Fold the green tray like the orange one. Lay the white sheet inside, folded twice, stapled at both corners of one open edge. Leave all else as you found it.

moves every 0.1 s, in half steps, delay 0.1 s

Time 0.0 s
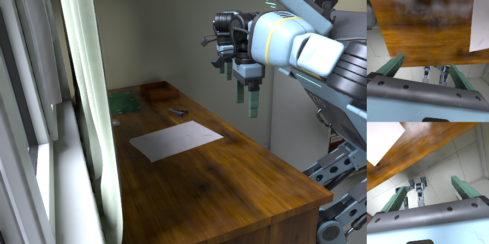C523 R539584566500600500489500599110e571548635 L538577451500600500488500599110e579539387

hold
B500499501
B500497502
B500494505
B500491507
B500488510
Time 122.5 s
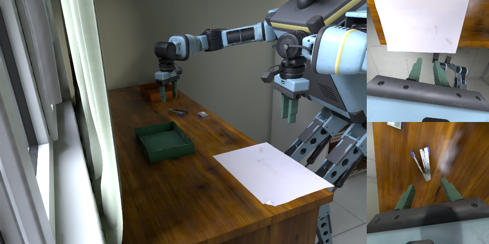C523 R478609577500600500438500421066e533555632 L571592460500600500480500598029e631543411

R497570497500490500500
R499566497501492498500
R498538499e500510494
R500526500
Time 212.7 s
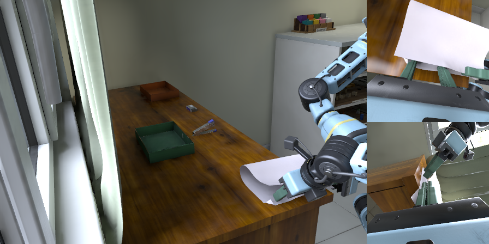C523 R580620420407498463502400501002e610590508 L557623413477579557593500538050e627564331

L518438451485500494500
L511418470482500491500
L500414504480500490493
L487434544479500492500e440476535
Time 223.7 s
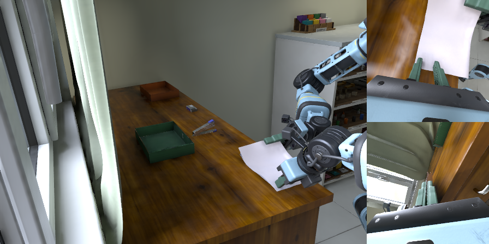C523 R559614471407500463479581554002e626595565 L560623426477579557593500538028e621566335

R521452446589500536500e444466455
R524462436589500536500e445468443
R526474431588500533500e448472429
R527486429588500533500e451474419
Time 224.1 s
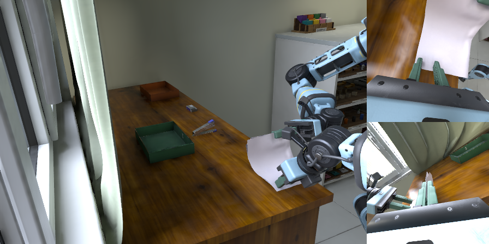C523 R564603460407500463464525590002e614588556 L560623426477579557593500538028e621566335

R528500427588500533500e456474413
R527512429587500535500e465476407
R525526435589500536500
R523536440590500534500e494508425
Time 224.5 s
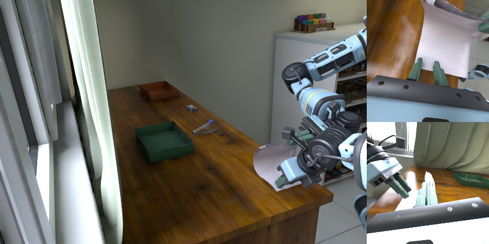C523 R570603444407500463467457584002e605582538 L560623426477579557593500538028e621566335

R519546450588500533500e511530442
R516554459586500533500e510522446
R511554472582500533500e501500447
R506550483573500528500e496490454
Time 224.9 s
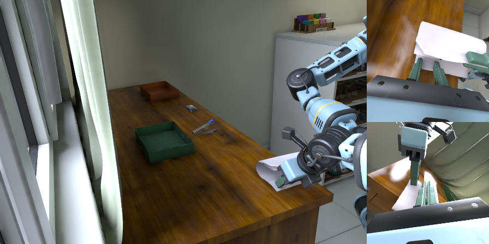C523 R574612433407500463485409539002e605585523 L560623426477579557593500538028e621566335

R501540492550500519500
R501530496526500510500
R500518500
R499510502503500499500
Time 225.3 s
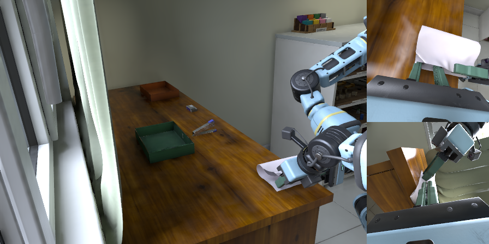C523 R575620431407499463501400501002e605584516 L560623426477579557593500538028e621566335

hold
hold
L501498496
L504484489
L512460468491500496500
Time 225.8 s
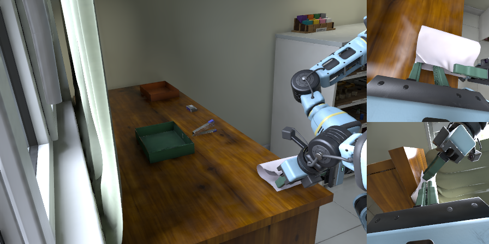C523 R575620431407499463501400501002e605584516 L560623426477579557593500538028e621566335

L520438452481500493500
L514420469478500491500e491448495
L500414504478502491497e463452518
L490432548476502489500
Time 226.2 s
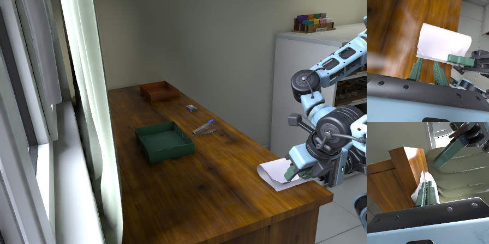C523 R575620431407499463501400500002e605584516 L563611419480585548592500538028e623558332

L488460577476500489500
L486486593476500491500
L486504593478500491500
L489540573478500490500e436498595
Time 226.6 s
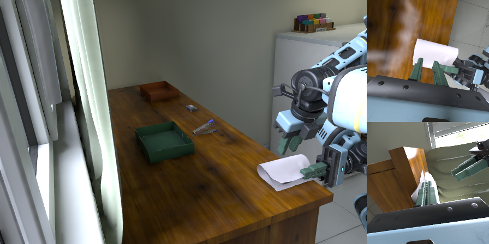C523 R575620431407499463501400500002e605584516 L561601433487593533593500538025e606553347

L491570546479500492500
L495572519487500495500
L500558506
L500552500
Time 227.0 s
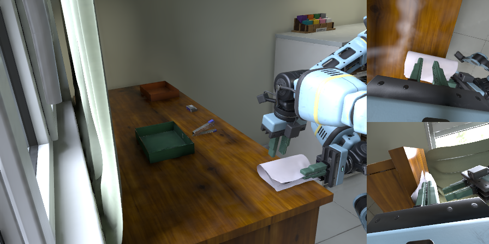C523 R575620431407499463501400501002e605584516 L559612444492598519593500537025e596556363

L498548499500500500500
L498536499489500496497
L498524499479500492509
L499516502474500490500
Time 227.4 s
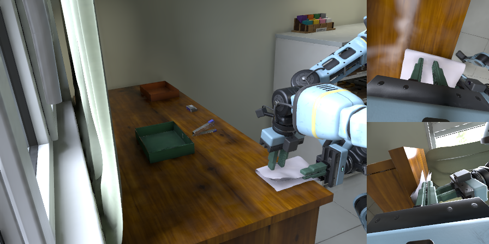C523 R575620431407499463501400500002e605584516 L559622444494598516593500538022e596560365

L499516502476500491500
L499514502485500494500
L497512501
L497500501
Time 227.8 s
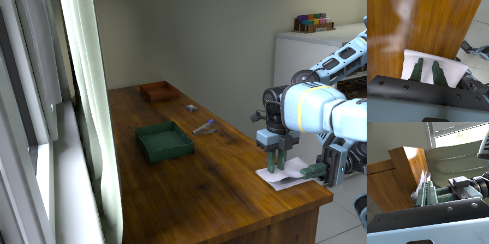C523 R575620431407499464501400501002e605584516 L559624444500600500593500537024e593559374

L497488501500500500540
L495488507500498500540
L495494513500498500540
L494500515500500500539
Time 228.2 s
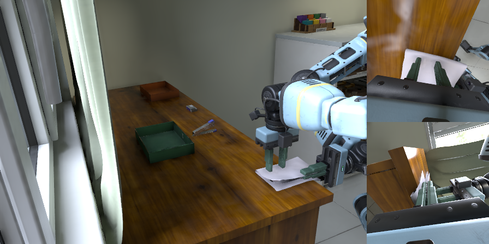C523 R575620431407499463501400501002e605584516 L559622445500600500593500538041e592559375

L492500514
L495502509
L497504503
L498514499e500500500
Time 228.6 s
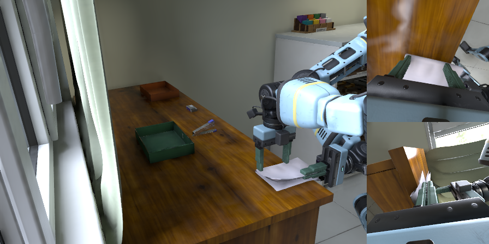C523 R575620431407499463501400501002e605584516 L558622447500600500593500538080e591559378

L500524500e502506501
L500524500e502508501
R500510500
hold
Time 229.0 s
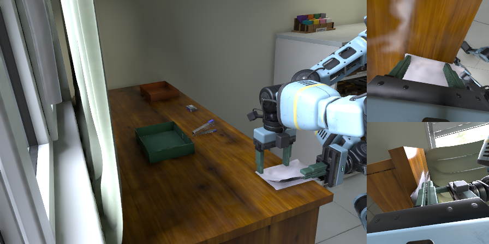C523 R575620431407499464501400500002e605584516 L558624447500600500593500538080e591559378

hold
hold
L497494501
L499478497502500501490
L504474467502502501490
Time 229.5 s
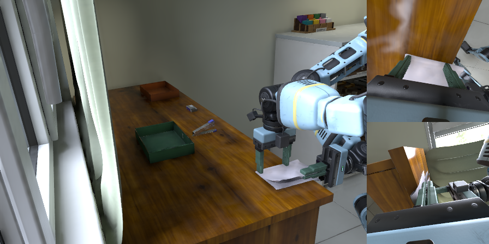C523 R575620431407499464501400500002e605584516 L558623447500600500593500538080e591559378

L510478435500504500490
L510498429500504500475
L509518442500504500500
L506532466e513506473
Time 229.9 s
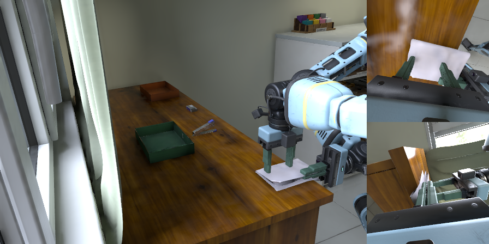C523 R575620431407499463501400500002e605584516 L560619437500600500593500536055e594557368

R500508500501500498512 L501532487
R500498500 L498522499
R507490503
R535498515
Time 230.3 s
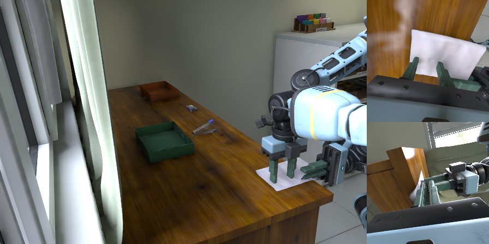C523 R575619431407499463501400500013e605584516 L560624433500600500594500535045e596558364

R567496527e511522521
R582496533e520536527
R583498534500500500523e528544528 L499510502500504500500
R585500536e535552532 L493510512500526500500
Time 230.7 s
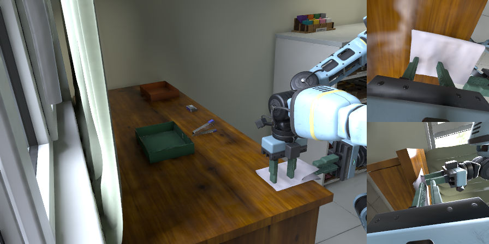C523 R587618436407500463500400500014e607588520 L560624433500600500594500535045e596558364

R577504544499500502539e537550538 L488508525500552500500
R539512560 L493508536500564500500
R498516568e510504570 L502508539500566500500
R484512547e505498553 L508508540500568500500
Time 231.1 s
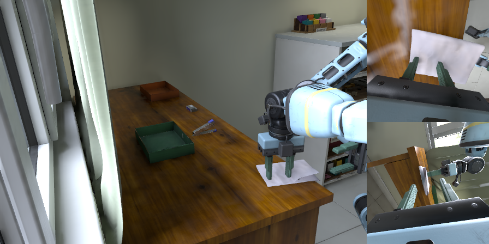C523 R602619445407500463500400500060e613597529 L559624437500600500600500505045e594558368

L512508541500568500500
L515508540500566500500
L516508538500566500500
L515508540500568500500
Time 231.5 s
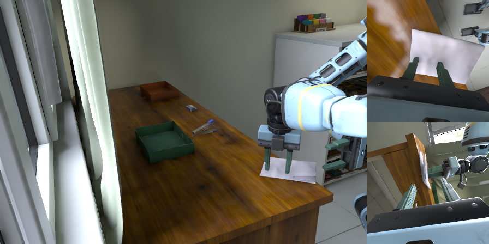C523 R600620451407500463501400500060e614596535 L561624445500600500590500457045e592557375

L515508540501568498500e492500531
L516508538501566498500e492498531
L516508538502564501500e492498531
L516508538500548500500
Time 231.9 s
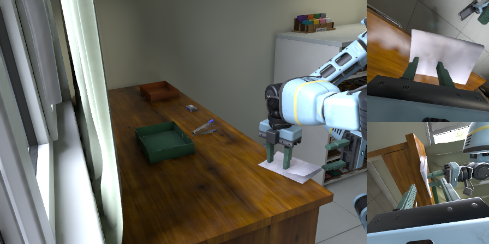C523 R600620451407500463501400500060e614596535 L564624453500600500560500420045e590557381

L516508538500530500500
L510508525501514498500
L505508510
hold
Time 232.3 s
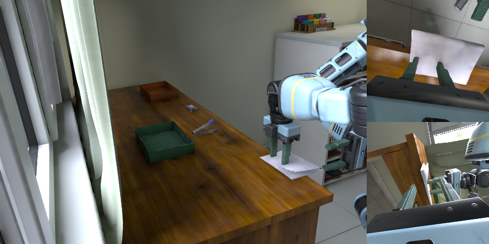C523 R600620451407500463501400500060e614596535 L566624459500600500538500408045e589556386

hold
R478500485500496500500
R458500471500492500500
R445500471
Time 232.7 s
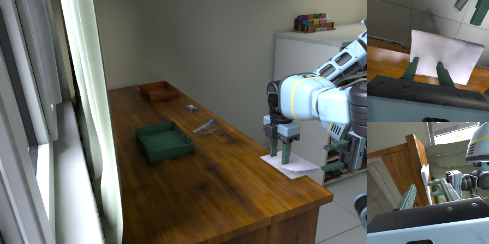C523 R597620449408499462501400500060e613596535 L566624460500600500538500408045e589556387

R445502477
R444500479
R446500479501500498475e485482488
R466506487e489488489
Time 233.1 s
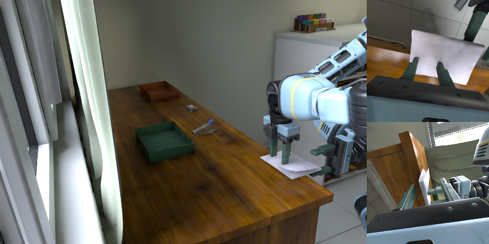C523 R585620444408499460501400500060e611592534 L566624460500600500538500408045e589556387

R487512495500498500460
R500516500500498500460
R502514501498500499460
R500508500
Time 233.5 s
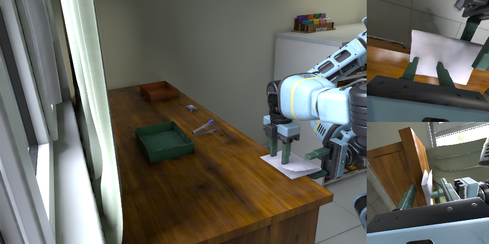C523 R582623443409500459500400500060e609591532 L566624460500600500538500408045e589557387

R500502500500500500460
R500500500500500500470
R500500500500500500475
hold
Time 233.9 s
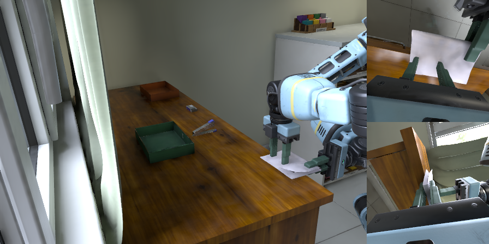C523 R583623443409500460500400500009e610592532 L566624460500600500538500408045e589557387

hold
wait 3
R500502500500500500524
hold
hold
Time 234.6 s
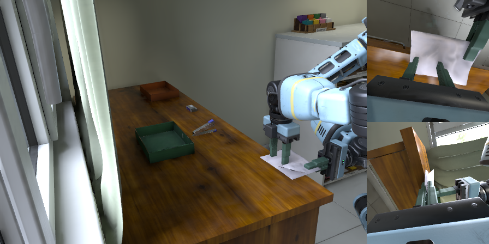C523 R582623443409500460500400500006e610592532 L566624460500600500538500408045e589557387

hold
R495500507
R483500539
R470500568
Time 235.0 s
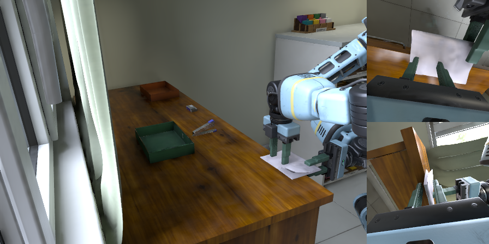C523 R582624443409500460500400500026e610592532 L566624460500600500538500408045e589557387

R463502559e492472550 L501508503500500500500
R468502528
R478500507
hold
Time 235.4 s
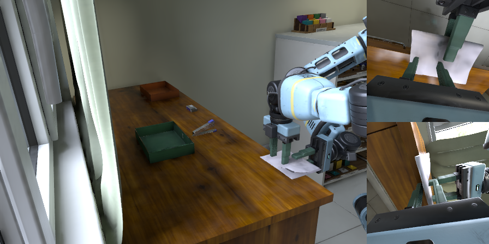C523 R576624453409500459500400500026e609587542 L566624460500600500538500408045e589557387

hold
R500500500500500500474
hold
hold
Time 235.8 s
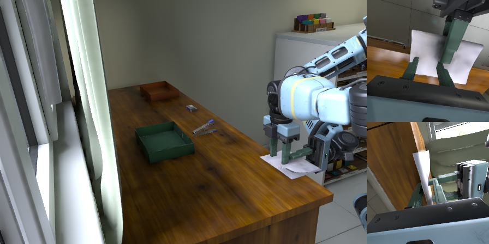C523 R575624454409500460500400500019e608587542 L566624460500600500538500408045e589557387

hold
hold
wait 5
L502506501
L502484501
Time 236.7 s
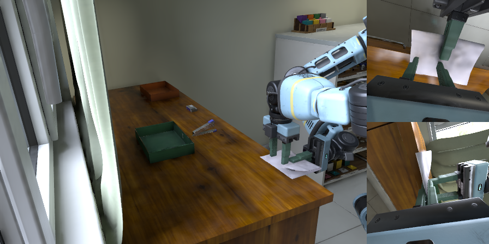C523 R575624454409500459500400500002e608587542 L566624460500600500538500407045e589556387

L502460501
L502444501
L499442497
L490442481e500466483
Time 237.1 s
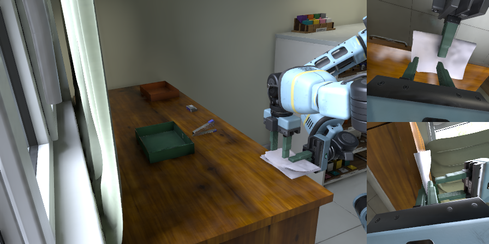C523 R575623454409499460501400500002e608587542 L567617460500600500538500408045e589553386

R502498501 L484442464e503462469
R507472503 L481440454
R513450505 L482446457
R509460504 L490468475
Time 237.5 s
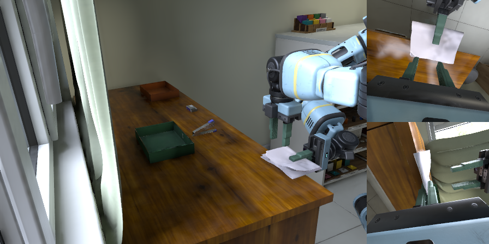C523 R575621454409500459500400500002e608586543 L564604453500600500538500408045e589546380

L497488492
hold
R500500500
R502494505 L494498498500500500489
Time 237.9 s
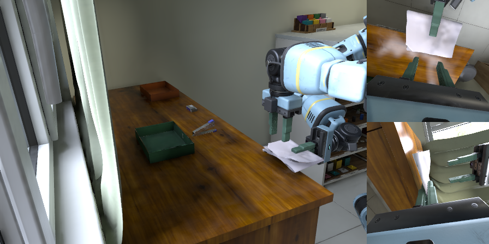C523 R576616454409500460500400500002e608584545 L562600450500600500538500408045e590544377

R503464527 L470482489
R504430551e491450557 L443464476500500500484
R504414563e493436568 L430454471
R505418560e502440567 L427454472500502500489
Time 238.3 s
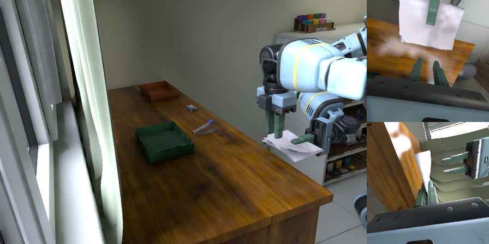C523 R577609460409500460500400500002e607579551 L556596448501600500538500408023e590542378

R503448537 L427454472
R501480513 L433458473499500502500
L458474482
hold
